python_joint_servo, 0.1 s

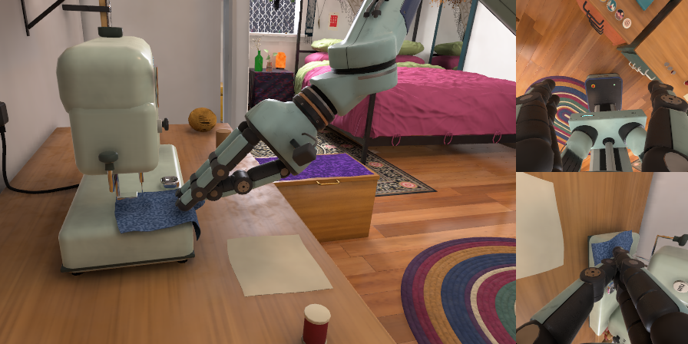R joints -33 -38 -84 141 -153 42 86, 293 -715 85, 48 -55 -68, 48 -48 73, 0, tips 0 24 174, 15 28 192, -15 28 192. L joints -37 26 -4 76 -48 107 91, 528 -6 372, 0 0 -100, 0 -100 0, 152, tips 0 92 177, 15 -91 178, -15 -91 178. Torso joints 423. Camera 689 -418 320, -81 -46 -36, -50 86 4
right.servo_j([-0.572, -0.656, -1.468, 2.461, -2.666, 0.730, 1.508])
right.gripper.move(0.000)
right.move_thumb(0.000, 0.024, 0.174)
right.move_index(0.015, 0.028, 0.192)
right.move_middle(-0.015, 0.028, 0.192)
left.servo_j([-0.654, 0.462, -0.078, 1.327, -0.832, 1.864, 1.591])
left.gripper.move(0.152)
left.move_thumb(0.000, 0.092, 0.177)
left.move_index(0.015, -0.091, 0.178)
left.move_middle(-0.015, -0.091, 0.178)
torso.move(0.423)

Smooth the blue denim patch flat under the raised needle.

right.servo_j([-0.601, -0.677, -1.500, 2.463, -2.695, 0.753, 1.504])
right.move_thumb(0.000, 0.045, 0.156)
right.move_index(0.015, 0.018, 0.191)
right.move_middle(-0.015, 0.017, 0.191)
